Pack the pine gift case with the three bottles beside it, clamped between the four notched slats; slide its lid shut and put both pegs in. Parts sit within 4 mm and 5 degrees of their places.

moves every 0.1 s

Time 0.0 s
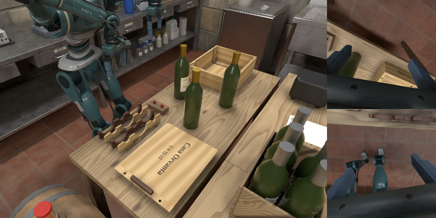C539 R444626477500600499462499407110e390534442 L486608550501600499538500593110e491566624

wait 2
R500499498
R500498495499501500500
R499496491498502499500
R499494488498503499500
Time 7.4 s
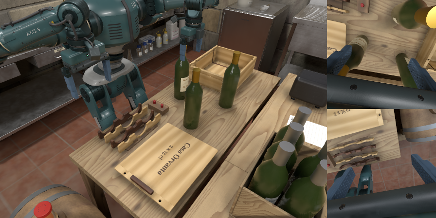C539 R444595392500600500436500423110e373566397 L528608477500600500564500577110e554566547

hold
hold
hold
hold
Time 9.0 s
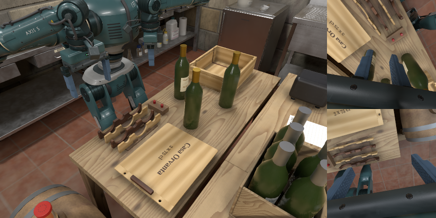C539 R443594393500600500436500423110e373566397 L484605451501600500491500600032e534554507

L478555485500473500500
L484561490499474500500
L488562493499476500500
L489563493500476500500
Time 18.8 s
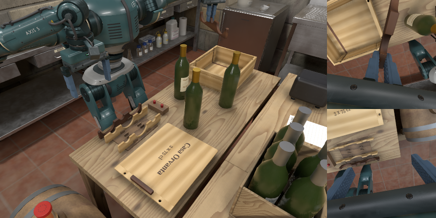C539 R443594393500600500436500423110e373566397 L557588535500600499406500467011e540565599

L545504549501488500500e483509524
L544508548501488500500e485506518
L543517547501488500500
L542525545501487499500
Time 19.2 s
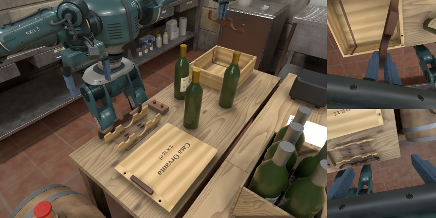C539 R443594393500600500436500423110e373566397 L575593555500600499413499450011e534569608

L538535542501487500500
L535542539501487500500
L532547536501488499500
L530550533501488499500
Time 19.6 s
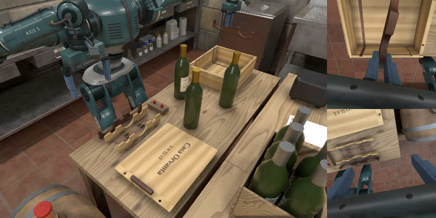C539 R443594393500600500436500423110e373566397 L588608569499600499422499437011e531575612

L529551533501488499500
L529551532500488499500
L527549530500490499500
L522546525501491500500
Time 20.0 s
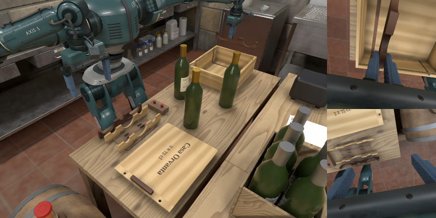C539 R443594393500600500436500423110e373566397 L601631583500600499435499424011e531576612

L513537516
L506527507501498499500
L502515503
hold
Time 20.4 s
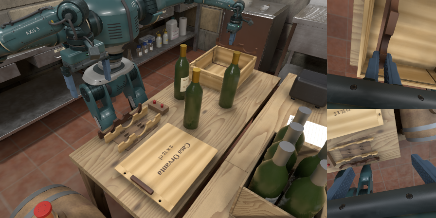C539 R443594393500600500436500423110e373566397 L604641586500600500438500422011e533576610

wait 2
L499501501
L499503501
L499505501
L499505502500499500500
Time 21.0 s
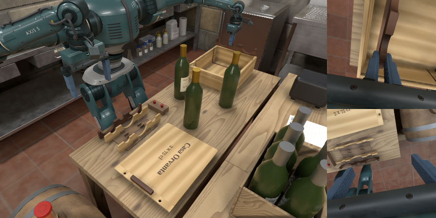C539 R443594393500600500436500423110e373566397 L603642586500600500438500422011e533576610

L498505502
L498505502
L499504501
L499504501
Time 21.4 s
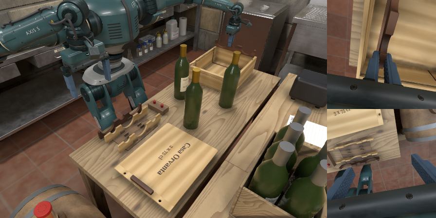C539 R443594393500600500436500423110e373566397 L603644587500600500439500421011e532577610

L499505502
L499505502499499500500
L499505501
L499505501
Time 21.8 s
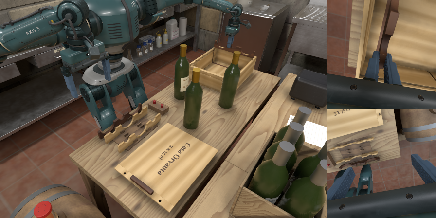C539 R443594393500600500436500423110e373566397 L602646588500600499439499421011e532577611

L499505500
L500505500
L500505500
L500505500
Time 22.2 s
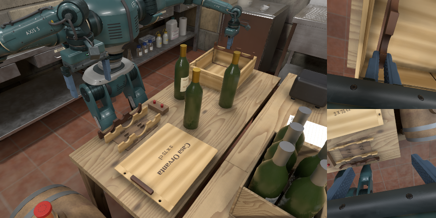C539 R443594393500600500436500423110e373566397 L602648588500600499439499421011e532577611

L500505500
L500505500
L500504500
hold
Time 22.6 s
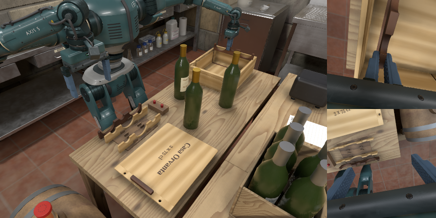C539 R443594393500600500436500423110e373566397 L602650588500600499439499421011e532577610

hold
hold
L500510500
L500522500
